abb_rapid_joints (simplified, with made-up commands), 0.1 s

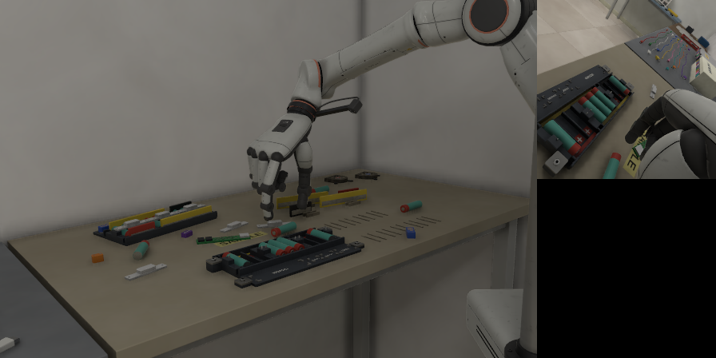R joints -48 27 83 13 91 -132, 335 515 859, -1 1 -100, -78 63 2, 56, tips 21 13 176, 22 120 178, 9 62 105, -14 57 94, -30 55 84. Torso joints 334. Base. Camera -748 472 1149, 98 7 -21, 6 -100 -3
MoveAbsJ [-48.3,26.8,83.2,12.6,90.6,-131.6], v10, fine, tool0;
g_MoveTo 56.3;
Set_thumb [21.0,13.2,176.5];
Set_index [21.6,119.7,178.4];
Set_middle [9.1,62.0,105.3];
Set_ring [-13.9,57.3,93.8];
Set_little [-30.4,55.2,84.4];
Set_torso [333.9];
Set_base [0.0,0.0,0.0];

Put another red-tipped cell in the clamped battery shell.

MoveAbsJ [-48.4,27.1,83.3,12.9,90.1,-131.6], v20, fine, tool0;
g_MoveTo 51.8;
Set_thumb [21.0,18.2,176.5];
Set_index [20.6,115.7,178.4];
Set_middle [9.1,62.0,105.4];
Set_ring [-13.9,57.4,93.9];
Set_little [-30.5,55.4,84.1];
Set_base [0.0,0.1,0.0];
